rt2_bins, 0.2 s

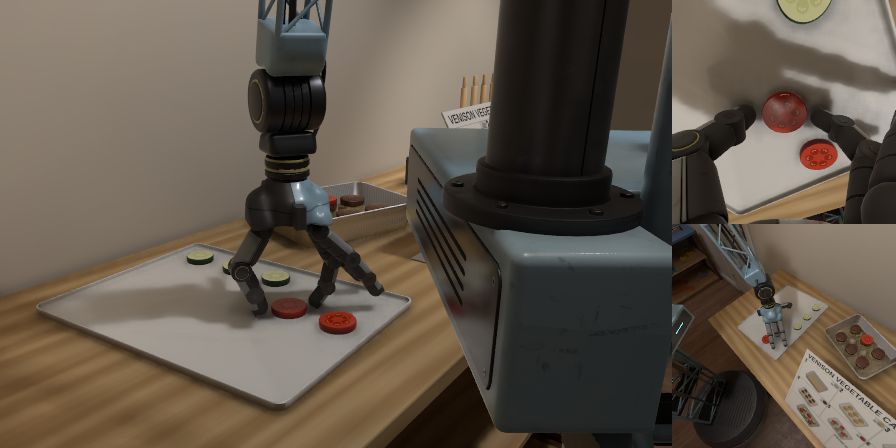R 474 352 27, 0 0 -100, 33 -95 0, 60, tips 0 -43 176, 30 121 161, 0 40 178, -30 121 159. Camera -340 304 398, 95 -2 -31, -2 -100 2

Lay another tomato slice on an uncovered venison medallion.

0 128 128 128 128 128 128 164 128 129 128 128 127 129 128 128 128 128 127 129
